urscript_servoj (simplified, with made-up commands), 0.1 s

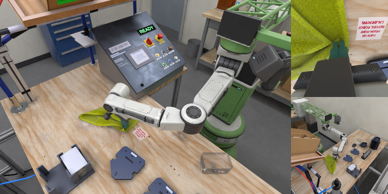R joints -15 82 89 81 -81 -93 108, 803 -238 944, -1 7 -100, -12 99 7, 5. Torso joints 428. Camera 1117 239 1701, -50 -52 -70, -73 69 1
servoj([-0.2598, 1.4281, 1.5549, 1.4067, -1.4101, -1.6291, 1.8777])
rq_move(242)
set_torso([0.428])

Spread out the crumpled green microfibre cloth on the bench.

servoj([-0.2591, 1.4288, 1.5560, 1.4056, -1.4094, -1.6305, 1.8765])
rq_move(255)
